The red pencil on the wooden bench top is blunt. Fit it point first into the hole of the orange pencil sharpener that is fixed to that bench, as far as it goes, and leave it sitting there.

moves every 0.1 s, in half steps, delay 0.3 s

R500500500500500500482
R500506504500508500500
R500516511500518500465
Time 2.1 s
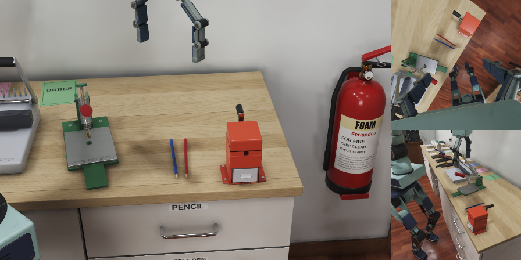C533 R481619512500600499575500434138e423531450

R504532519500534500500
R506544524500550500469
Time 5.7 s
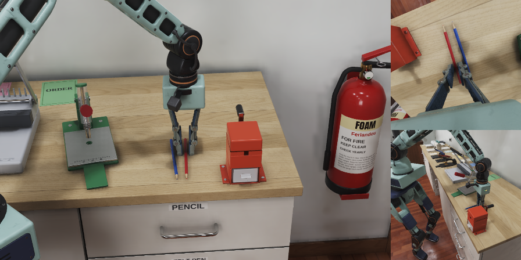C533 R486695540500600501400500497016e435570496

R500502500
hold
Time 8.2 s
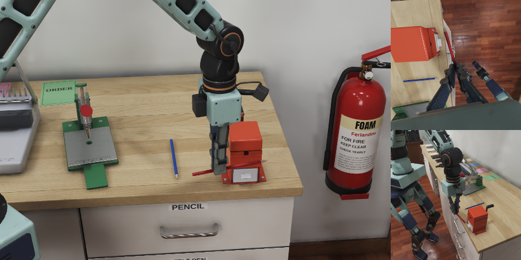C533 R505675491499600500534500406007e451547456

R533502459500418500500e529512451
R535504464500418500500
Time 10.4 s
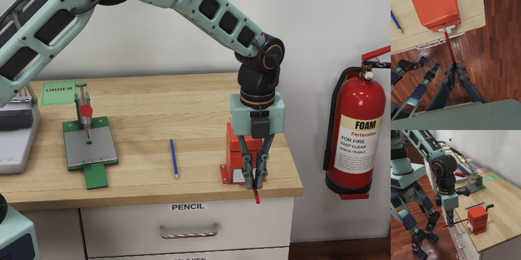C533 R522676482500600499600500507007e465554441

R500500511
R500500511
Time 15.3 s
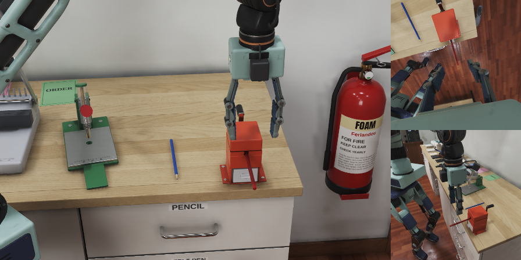C533 R522651490501600499600499507071e456547442

hold
hold
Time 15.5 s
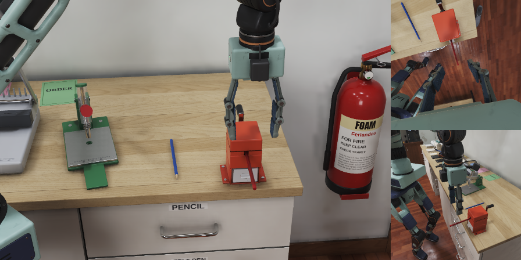C533 R522651490501600499600499507071e456547442

hold
hold
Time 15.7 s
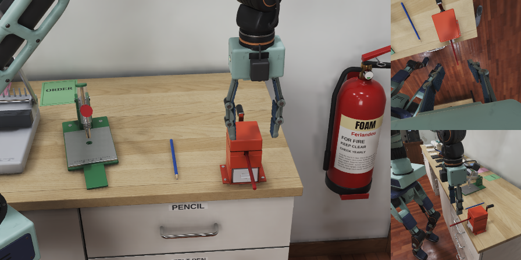C533 R522651490501600499600499507071e456547442

done
